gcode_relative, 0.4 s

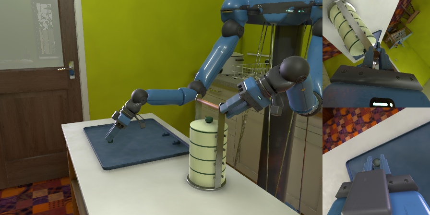R 728 -438 79, 56 -32 -77, -60 -79 -11, 23. L 669 96 291, 25 -75 -62, 70 -30 65, 20. Base. Camera 1426 502 533, -72 -65 -27, -67 74 0

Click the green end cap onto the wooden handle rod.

T1 G91 G1 X-29.6 Y61.8 Z37.8 A15.2 B1.0 C-6.1 S0.0
T2 G91 G1 X0.0 Y0.0 Z0.0 A0.0 B0.0 C0.0 S0.2
